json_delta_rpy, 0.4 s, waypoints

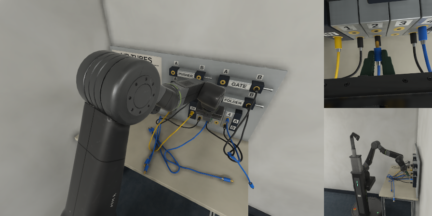R -100 -649 954, 0 -48 -88, -100 -1 0, 13. Base. Head -63 37. Camera -132 -80 1417, 36 -71 -60, -89 -45 0

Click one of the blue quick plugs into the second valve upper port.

{"arm": {"position": {"x": 0.1, "y": -23.1, "z": -0.3}, "rotation": {"roll": -0.4, "pitch": 0.0, "yaw": 0.5}, "grip": 0.00}, "base": {"forward": 0.0, "left": -0.1, "turn_left": 0.0}, "head": {"pan": 0.1, "tilt": 0.0}}
